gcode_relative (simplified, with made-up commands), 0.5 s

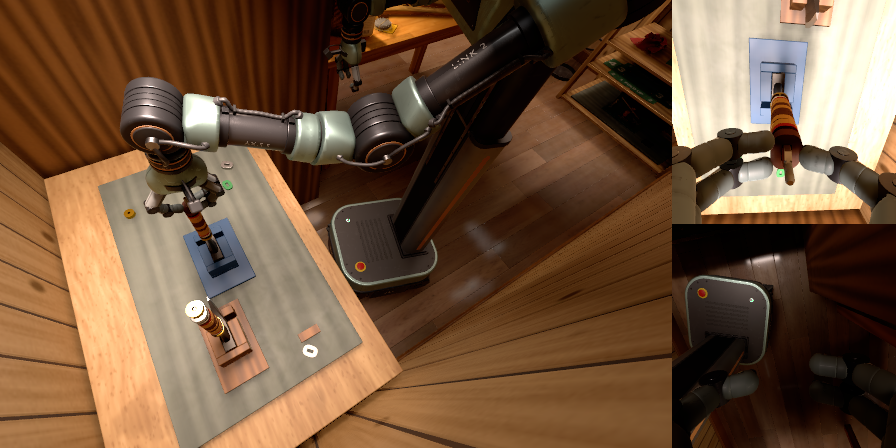R 183 -281 877, -7 0 -100, 19 -98 -2, 37, tips 0 -28 129, 12 27 130, -12 26 131. L 629 208 1012, 11 -7 -99, 94 32 8, 18, tips 0 20 130, 12 -15 130, -12 -16 131. Base. Camera 473 571 1547, -18 -46 -87, -97 21 9

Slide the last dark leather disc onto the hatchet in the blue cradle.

T1 G91 G1 X0.0 Y0.0 Z0.0 A0.0 B0.0 C0.0 S37.1
T2 G91 G1 X-0.1 Y-0.3 Z-2.7 A0.0 B0.0 C0.0 S3.0
T2 M100 (thumb) 0.0 6.7 3.4
T2 M100 (index) 0.0 -5.6 2.9
T2 M100 (middle) 0.0 -6.1 3.1
